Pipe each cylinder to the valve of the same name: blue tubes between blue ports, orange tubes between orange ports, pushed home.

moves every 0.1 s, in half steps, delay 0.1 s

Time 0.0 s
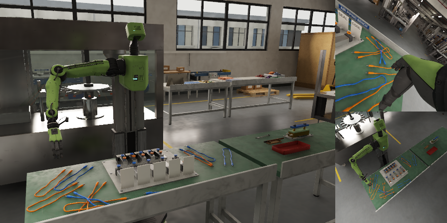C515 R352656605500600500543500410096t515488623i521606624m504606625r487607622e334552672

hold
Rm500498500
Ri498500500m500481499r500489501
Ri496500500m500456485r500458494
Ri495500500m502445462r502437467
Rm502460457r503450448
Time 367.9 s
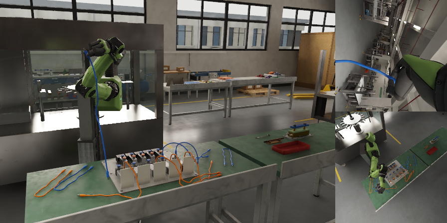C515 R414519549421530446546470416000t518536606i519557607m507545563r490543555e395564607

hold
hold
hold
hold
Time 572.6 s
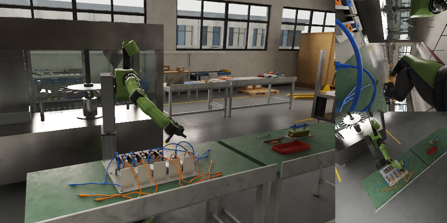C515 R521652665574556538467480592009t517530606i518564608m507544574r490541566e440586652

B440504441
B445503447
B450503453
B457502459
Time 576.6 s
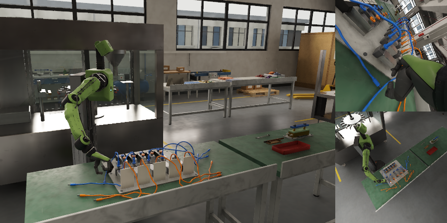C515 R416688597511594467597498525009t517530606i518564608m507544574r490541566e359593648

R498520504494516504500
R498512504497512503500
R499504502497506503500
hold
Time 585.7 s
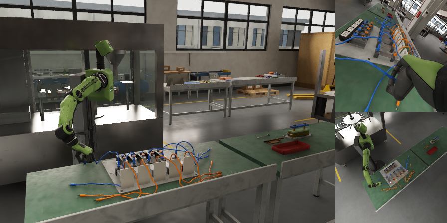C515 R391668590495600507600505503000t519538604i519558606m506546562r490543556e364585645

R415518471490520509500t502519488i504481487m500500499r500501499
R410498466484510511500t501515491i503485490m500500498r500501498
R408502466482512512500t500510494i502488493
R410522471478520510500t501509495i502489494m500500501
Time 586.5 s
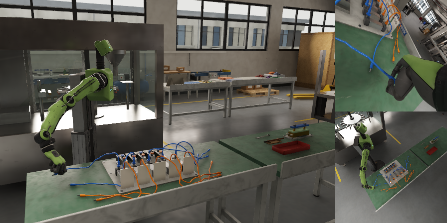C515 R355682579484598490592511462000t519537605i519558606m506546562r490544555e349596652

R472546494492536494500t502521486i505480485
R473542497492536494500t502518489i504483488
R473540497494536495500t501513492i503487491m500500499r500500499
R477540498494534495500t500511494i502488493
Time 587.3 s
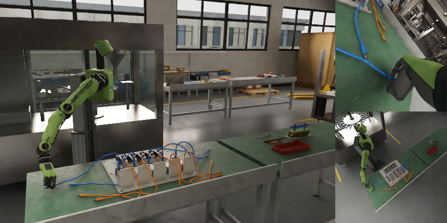C515 R345700578485598486564498423000t518537605i518558607m506546562r490544555e345610659

R500520500
R500506500
R500500500500500500500
hold
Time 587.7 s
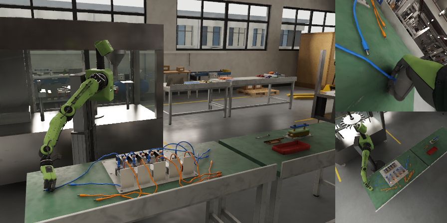C515 R345702578485597483563497422000t518537605i519558607m506546562r490544556e346613660

Rt501508496i502492495
Rt500503499i500497499
Rt500499500i500501500
Rt500498500i499502500
Rt501496501i500503499
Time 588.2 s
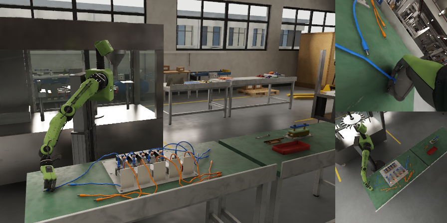C515 R345702578485597483563496422002t518536605i518559607m506546562r490544556e346613660

Rt500496501i499504500
Rt499487500i499512500m500499505r500498504
Rt498488500i498514501m500499506r500499505
Rt497486502m500498508r500499505
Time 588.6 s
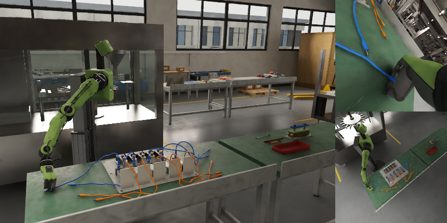C515 R345702578485597483563496422015t517527606i517568607m506545565r490543558e346613660

Rt498493501m500499507r500499505
Rt498496501i500502500r500499504
Rt499498500m500500503r500498504
Rt501498500
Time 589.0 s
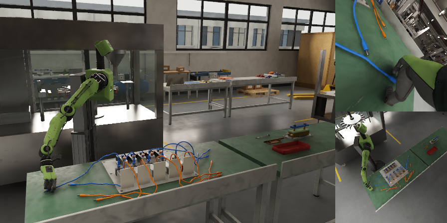C515 R345702578485597483563497422027t515518607i516576607m506544573r490541564e346613660

hold
Rt502498500
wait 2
R500484500504500500500
R498466499511498500500
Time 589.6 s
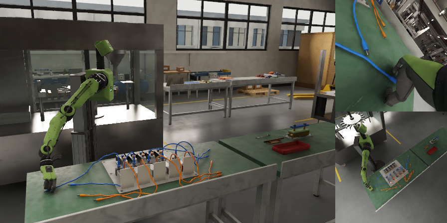C515 R345702578485598484563497422028t516516607i516576607m506543574r490540566e345611659

R501452498515496500500t500501499
R502446501518496499500
R502454501516496498500t500501500
R502468501512496499500
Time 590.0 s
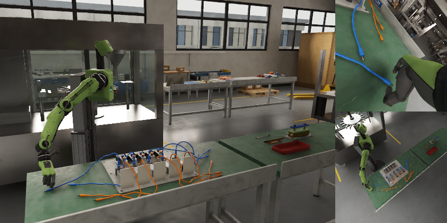C515 R345692578485599495565506424027t517517606i516576607m506543574r490540566e344600655

R500484500
hold
hold
hold
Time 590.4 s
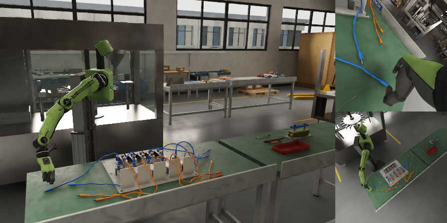C515 R345689578486599498566508425027t516517607i516576607m506543574r490540566e344599654

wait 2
R509480495501492503500t501509500i501492501
R517458486502484505500t501512500i501488501
R526436470500480509500t500508499i500497499
R534424458496480509500t501510496i502491495m500500498r500501498
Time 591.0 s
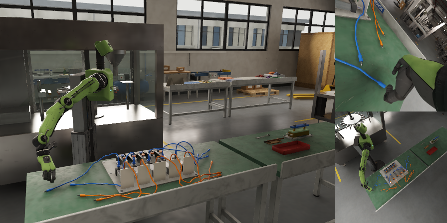C515 R347685576484599499570510429017t517524607i517569608m506543574r490540566e346597653

R548424451492480508500t500499500i501497500m500500501r500500501
R560434450488482508500t500498500i500497500m500500501r500500501
R570446450484486506500t501509496i502487495m500500499r500500499
R578456452480488504500t500501500i500499500m499500500r501500500
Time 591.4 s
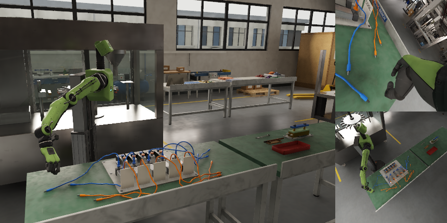C515 R358667564478597488580511441010t517528606i518564607m506543574r490540566e357588647

R588464456479488504500t501511497i502491497m500500498r500500498
R591472462478488501500t499495503i498507504m500500501r500500501
R594486470476490496500t500496502
R599496480475492491500
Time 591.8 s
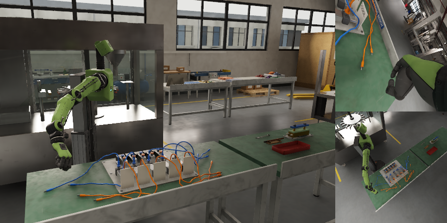C515 R378660554478593471585503447002t518534605i519559606m506543573r490540565e364585645

R599502489478494486500
R598502496478496481500i500501500
R590500501480496482500
R579498505482496486500
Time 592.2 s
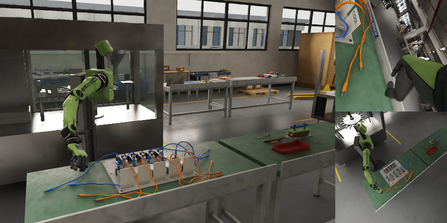C515 R400660551489588455586485451008t518530606i518564608m506543574r490540566e366587645

R559496505487498490500
R540496505492500492500
R521498503
hold
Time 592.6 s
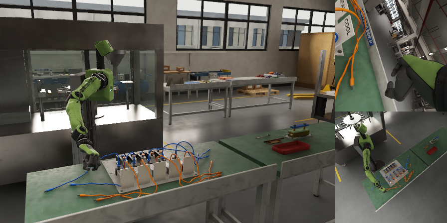C515 R411659552495585448585476453008t518530606i518564608m506543574r490540566e366589646

R500500500
hold
B501500499
B505500491
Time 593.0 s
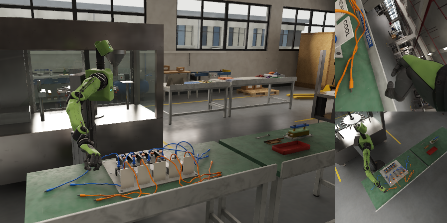C515 R412659552496585447585475453008t518530606i518564608m506543574r490540566e366590646

B513500477
R500502500 B523499461
R501502498 B532499448
B538498439
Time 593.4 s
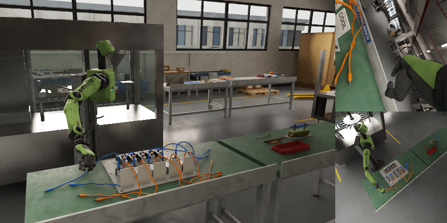C515 R399659548491585448581475446008t518530606i518564608m506543574r490540566e362590645

R501500498 B541497432
B542497430
B541497434
B538498441
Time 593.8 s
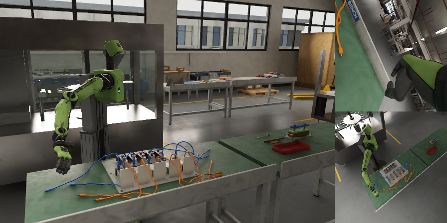C515 R370659541481585451568475431008t518530606i518564608m506543574r490540566e353590644

B531498450
B523499463
R499498502 B514499478
R501498503 B505500493
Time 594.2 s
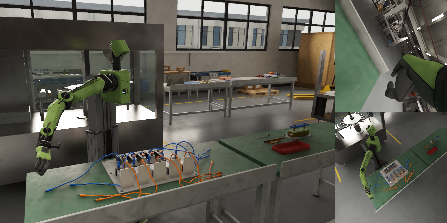C515 R351659540474585454558476422008t518530606i518564608m506543574r490540566e349590645

R504498502
hold
hold
hold
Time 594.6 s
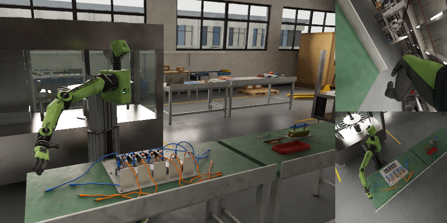C515 R350659540474585454557475422008t518530606i518564608m506543574r490540566e349590645

R511500494497502503500
R524500491490506507500
R536498492487510510500
R544498494486512511500
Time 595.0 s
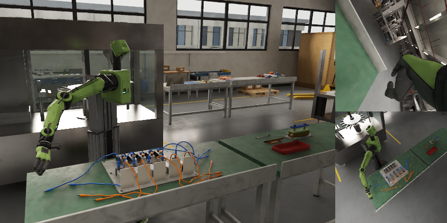C515 R353659539470582451556474421008t518530606i518564608m506543574r490540566e349591645

R549496498486516511500
R549496502487518510500
R550496507490520507500
R550496511492522503500
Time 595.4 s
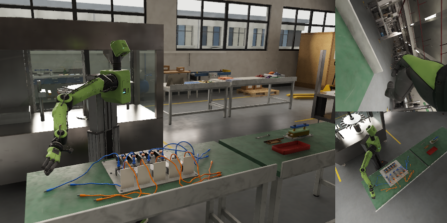C515 R363658539457574448548470417008t518530606i518564608m506543574r490540566e351596645

R554496517496524500500
R555500524501526498500
R555514533506528492500
R555532540510528487500
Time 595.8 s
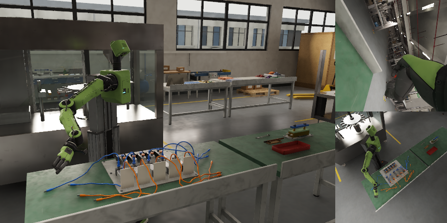C515 R375658543448574456531468410008t518530606i518564608m506543574r490540566e356607647

R549554542517528486500
R544572544520526485500
R537584545522522486500
R530588542523518488500
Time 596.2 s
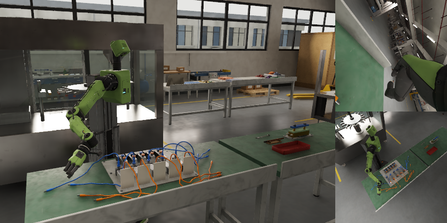C515 R385669552450583474511477403008t518530606i518564608m506543574r490540566e365617648

R524582539519512491500
R519572535518508495500
R512554527514506498500
R510536517510504498500
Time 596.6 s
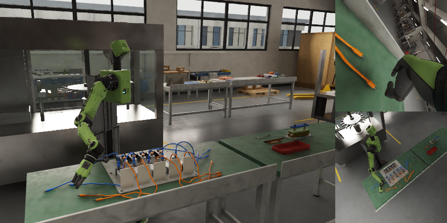C515 R390688561454588493500491400008t518530606i518564608m506543574r490540566e376626651

R505518509
R501504503
hold
hold
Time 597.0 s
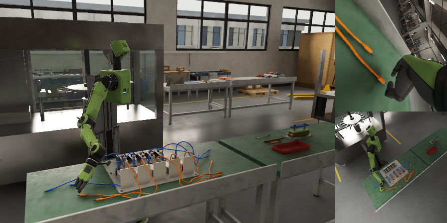C515 R392693564455589497498496400008t518530606i518564608m506543574r490540566e379628652

R506514501502498496500
R513528499502494495500
R515530500502494495500
R511526500501496494500
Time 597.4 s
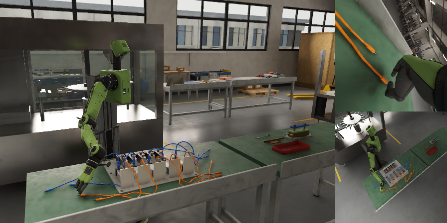C515 R393697564457590497500497400008t518530606i518564608m506543574r490540566e381629652

R506522501500498496500
R502518501502498496500
R500514500
R500508500
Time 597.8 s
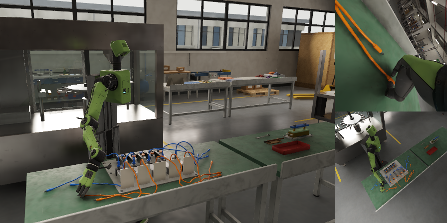C515 R394701564460592497502498400008t518530606i518564608m506543574r490540566e383630652

R500504500
hold
hold
R502502501500500500500t500505500i501495500
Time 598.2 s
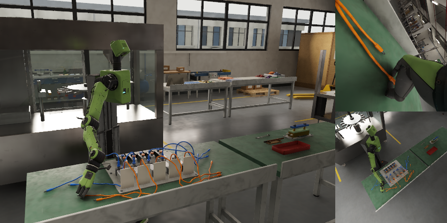C515 R394702564461592497502498400008t518530606i518564607m506543574r490540566e384630652

hold
R499502502
Ri500495500
Rt500501500
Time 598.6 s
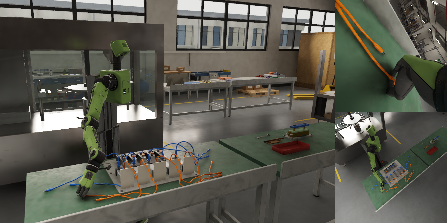C515 R395702564461592497502498400002t518535606i519560607m506543574r490540566e384630652

Rt500499500i499500500
Rt501508495i502491495m500500499r500500499
Rt502519487i504481487m500500497r500500497
Rt504526481i506476481
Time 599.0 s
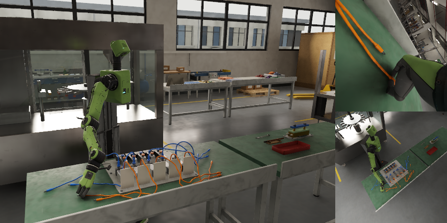C515 R395702564461592497502498400000t518536605i519558607m506543573r490540565e384630652

Rt504525482m500500497r500500497
Rt504525483i505475481m500500497r500500497
Ri506475481m500500497
Rm500500497r500500497
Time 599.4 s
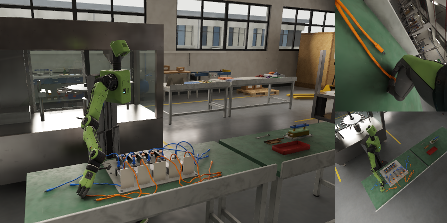C515 R395702564461592497502498400000t518538604i519558607m506543569r490540561e384630652

Rm500500497
Rm500500497r500501497
hold
Rm500501498r500501498
R498492499499502502500
R498474499498502504500
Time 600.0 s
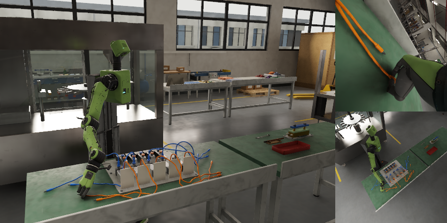C515 R395702564461592497502498400000t517538604i519558607m506544564r490542557e384630652

R481460498496504509500t504523484i506475481m500501498r500501499
R453456497494508513500t503519488i505478485
R428462494493510515500t503515491i504482488m500501497r500501498
R411472493493512515500t502511494i503485491r500501498
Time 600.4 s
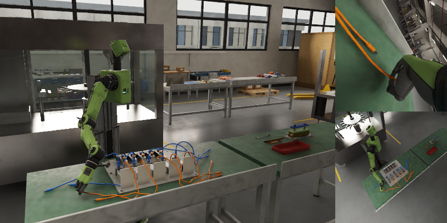C515 R388694563454589496498495400000t517538605i519557607m506545562r490543556e376627652

R403478492493512515500t502510495i503487492m500500499r500501499
R398480492492512514500m500500501
R398478492490510513500
R400478493490508513500
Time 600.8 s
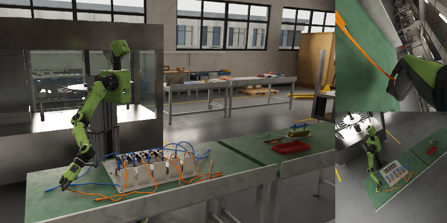C515 R369689562446584496490489401000t518537605i518557607m506546561r490544554e368624651

R401474491488508512500
R405466488488508512500
R421450480488506512500r500500501
R445430471486506511500
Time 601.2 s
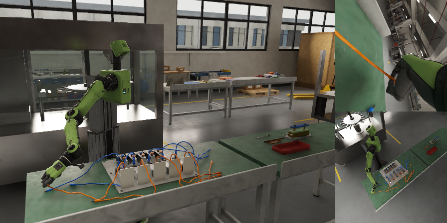C515 R347683560438578493486480403000t518536605i518557607m506546562r490544554e360618651

R473414468486506511500
R497406468486504511500
R512402468486502511500
R519402471487502510500
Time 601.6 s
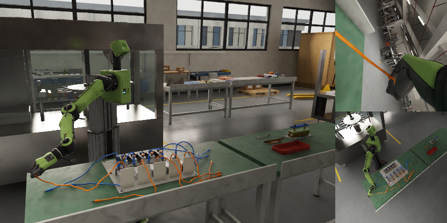C515 R339666552431572487484469406000t518536605i518557607m506546562r490544555e356609648

R523402473488502508500
R528404475488500508500
R533406475487498505500
R537408475486494502500
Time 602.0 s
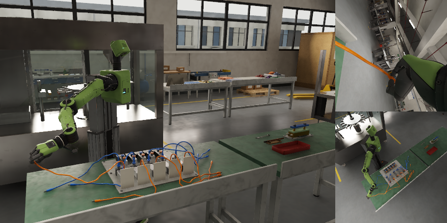C515 R344644546427566481486459410000t518536605i518557607m506546562r490544555e356600644

R545414472485488500500
R552422466483482494500
R552440462484476491500
R545464459487470490500
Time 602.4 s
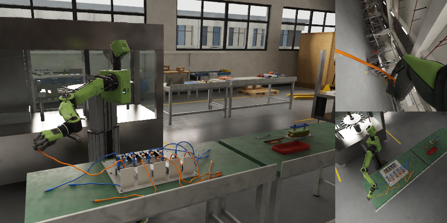C515 R355623537431563465495447415000t518536605i518557607m506546562r490544555e356590641

R538482458490466489500t502513494i503486490m500499501
R531492459494466489500t502516492i504483488
R526496466496468489500t503518490i505481486
R525498474496470489500t503521487i505479483
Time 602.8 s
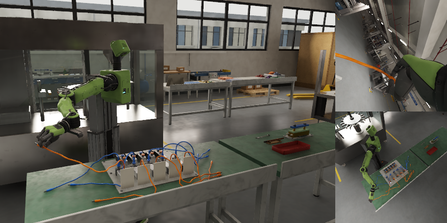C515 R364620528447566446511442419000t518537605i519557607m506545563r490544555e356587640

R520496480497476492500t504523485i506477481
R513494486500484496500t503520488i505480484m500501499
R508498492500490496500t502515492i504483488m500501498r500501499
R503500497t502511495i503486491
